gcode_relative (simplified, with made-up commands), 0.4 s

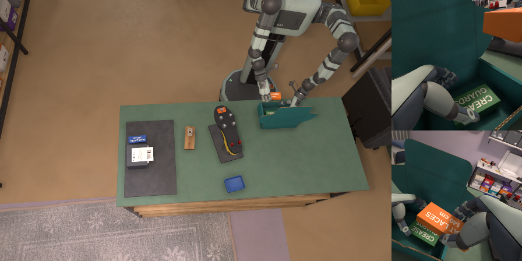R 525 -43 198, -3 51 -86, 100 8 1, 35, tips 13 13 105, 17 60 105, 4 60 105, -10 61 102. L 543 59 89, 7 -58 -81, -99 -11 -1, 68, tips 13 2 105, 17 -79 106, 3 -79 105, -10 -80 102. Base. Camera 1338 -398 1492, -39 -1 -92, -14 99 5

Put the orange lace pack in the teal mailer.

T1 G91 G1 X20.8 Y69.3 Z-63.1 A-6.9 B0.0 C6.7 S20.0
T1 M100 (thumb) -0.4 1.1 0.0
T2 G91 G1 X-22.7 Y68.2 Z80.0 A8.3 B4.3 C3.5 S68.5
